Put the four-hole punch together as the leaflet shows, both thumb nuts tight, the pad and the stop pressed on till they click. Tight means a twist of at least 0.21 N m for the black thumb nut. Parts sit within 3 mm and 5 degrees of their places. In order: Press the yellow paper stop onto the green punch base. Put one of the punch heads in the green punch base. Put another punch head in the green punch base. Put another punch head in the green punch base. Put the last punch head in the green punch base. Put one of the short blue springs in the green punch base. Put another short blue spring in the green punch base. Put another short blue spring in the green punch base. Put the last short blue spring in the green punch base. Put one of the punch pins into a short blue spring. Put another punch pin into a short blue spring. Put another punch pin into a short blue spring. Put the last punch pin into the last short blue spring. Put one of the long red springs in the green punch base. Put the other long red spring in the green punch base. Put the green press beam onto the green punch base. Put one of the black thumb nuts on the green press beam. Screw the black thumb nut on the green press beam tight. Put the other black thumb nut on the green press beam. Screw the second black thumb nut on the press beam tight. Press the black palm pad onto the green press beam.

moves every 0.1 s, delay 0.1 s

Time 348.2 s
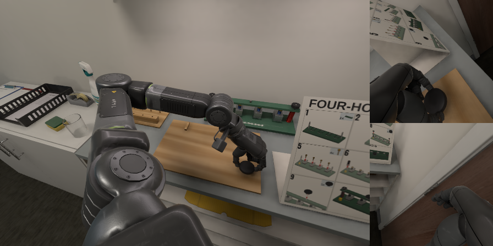C541 R612547186500600500589500546096t515488623i521606624m504606625r487607622l472604602e575547115 L542616327500600500406500534025t515481624i515425625m506457572r490460563l479461557e446559356 E562539

L500493501m500500497l500500498
L502486504m500500497r500500497l500500498
L505480515500497500500
L508477527500493500500t501483496m500500497r500499497l500499498
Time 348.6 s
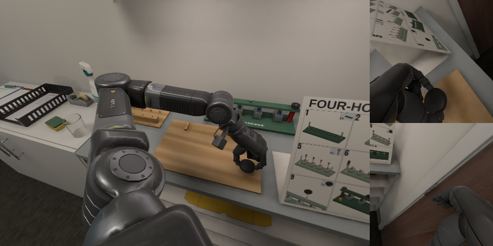C541 R612547186500600500589500546096t515488623i521606624m504606625r487607622l472604602e575547115 L543612328500600500406500534024t515480624i515425625m506457568r490460560l479460554e446558356 E562539

L511479537500488500500
L514481544500485500500m500500497r500499498l500499498
L515483547500484500500
L514483547500483500500m500499498r500499498l500499499e510498504
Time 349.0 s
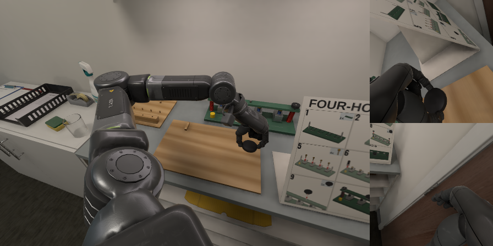C541 R612547186500600500589500546096t515488623i521606624m504606625r487607622l472604602e575547115 L548603345500600499401500515024t515480624i515425625m506457564r490459558l478459552e448558357 E562539

L514483546501483500500e511498504
L514483546501483500500e516499505
L514484546500483500500m500499499r499498499
L514483546500484500500
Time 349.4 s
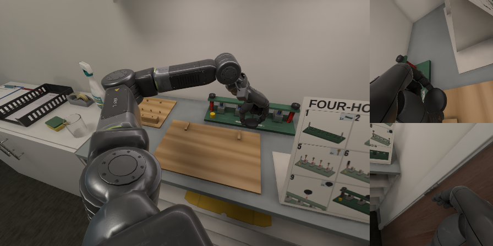C541 R612547186500600500589500546096t515488623i521606624m504606625r487607622l472604602e575547115 L553597363500600499400500493024t515480624i515425625m506456563r490458556l478458551e452558359 E562539

L514483546501484500500
L515483546501483500500
L514485544501485500500
L512489539501488500500
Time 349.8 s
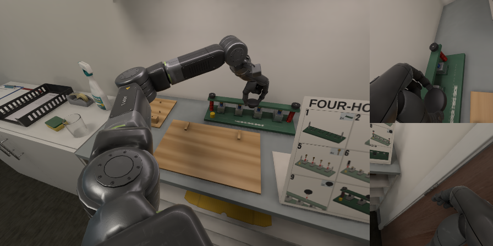C541 R612547186500600500589500546096t515488623i521606624m504606625r487607622l472604602e575547115 L560589386500600499406499466025t515480624i515425625m506455562r490457556l478458551e465558361 E562539

L508500527501493500500
L504509514
L501509505
hold
